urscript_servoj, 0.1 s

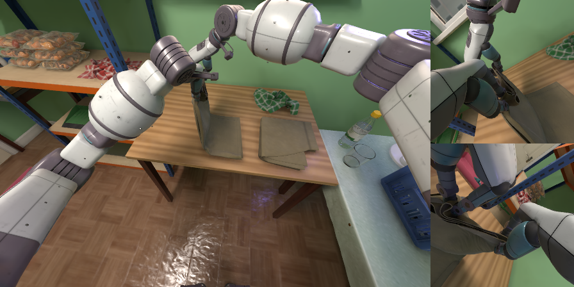R joints 117 24 -89 77 97 -50 -44, 887 63 1028, 36 -2 -93, 6 100 0, 0, tips 25 44 155, 30 65 155, 11 61 155. L joints 78 31 -45 118 24 -95 49, 752 72 1021, 20 -1 -98, -98 5 -20, 0, tips 22 -44 154, 31 -64 155, 5 -59 153. Torso joints 438. Base. Head 0 52. Camera 212 0 1386, 62 0 -78, 0 -100 0
servoj([2.0371, 0.4262, -1.5484, 1.3396, 1.6958, -0.8705, -0.7743]) # right
rq_move(255) # right
set_thumb([0.025, 0.044, 0.155]) # right
set_index([0.030, 0.065, 0.155]) # right
set_middle([0.011, 0.061, 0.155]) # right
servoj([1.3552, 0.5377, -0.7769, 2.0596, 0.4264, -1.6540, 0.8564]) # left
rq_move(255) # left
set_thumb([0.022, -0.044, 0.154]) # left
set_index([0.031, -0.064, 0.155]) # left
set_middle([0.005, -0.059, 0.153]) # left
set_torso([0.438])
set_base([0.000, 0.000, 0.0000])
set_head([0.0005, 0.9016])

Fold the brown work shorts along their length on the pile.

servoj([2.0712, 0.4378, -1.5445, 1.3520, 1.7062, -0.8852, -0.7696]) # right
set_thumb([0.026, 0.085, 0.137]) # right
set_index([0.029, 0.039, 0.143]) # right
set_middle([0.007, 0.049, 0.148]) # right
servoj([1.3893, 0.5257, -0.7649, 2.0719, 0.4401, -1.6817, 0.8479]) # left
set_thumb([0.026, -0.081, 0.136]) # left
set_index([0.028, -0.037, 0.142]) # left
set_middle([0.007, -0.050, 0.148]) # left
